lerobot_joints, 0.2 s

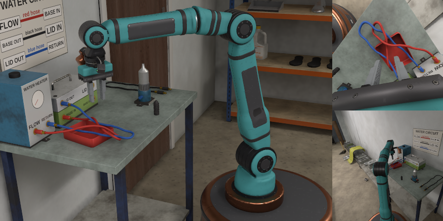R joints -28 7 85 -2 88 78, 660 309 167, 3 -3 -100, 76 65 0, 32. Camera 277 1779 721, 9 -92 -38, -100 -9 -2
{"j1.pos": -28.0, "j2.pos": 7.1, "j3.pos": 84.6, "j4.pos": -2.2, "j5.pos": 87.5, "j6.pos": 77.6, "grip.pos": 29}

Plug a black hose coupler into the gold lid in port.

{"j1.pos": -25.7, "j2.pos": 3.9, "j3.pos": 86.0, "j4.pos": -3.8, "j5.pos": 89.9, "j6.pos": 86.7, "grip.pos": 29}
